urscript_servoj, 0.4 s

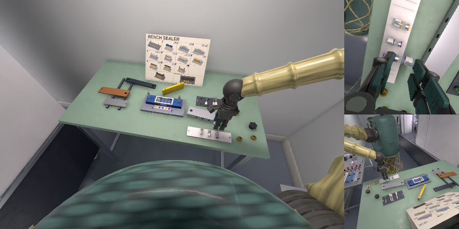R joints 131 52 28 137 -92 -56 -4, 496 -266 88, 0 -1 -100, 97 -24 0, 37. Torso joints 715. Base. Head -3 54. Camera 124 -4 694, 59 -3 -81, -5 -100 0
servoj([2.2947, 0.9155, 0.4914, 2.3904, -1.6051, -0.9709, -0.0736])
rq_move(170)
set_torso([0.715])
set_base([0.000, 0.000, 0.0000])
set_head([-0.0548, 0.9404])

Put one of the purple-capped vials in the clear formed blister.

servoj([2.2140, 0.7301, 0.6485, 2.2722, -1.4659, -0.9443, -0.0397])
rq_move(184)
set_torso([0.714])
set_base([0.000, 0.000, -0.0003])
